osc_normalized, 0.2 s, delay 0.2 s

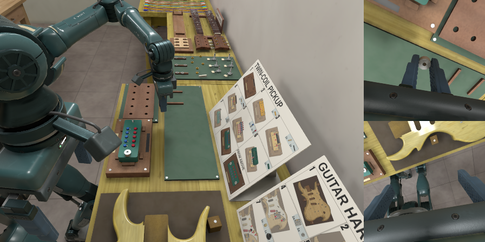R 364 -220 1163, 0 0 -100, 0 -100 0, 110. L 436 255 942, 1 1 -100, -33 94 1, 20. Base. Camera 525 -386 1471, -2 73 -68, 100 7 5

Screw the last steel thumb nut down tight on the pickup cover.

[0.000, 0.000, 0.000, 0.000, 0.000, 0.000, -1.00, -0.137, -0.087, -0.001, -0.002, -0.004, 0.490, 0.75, 0.000, 0.000, 0.000]
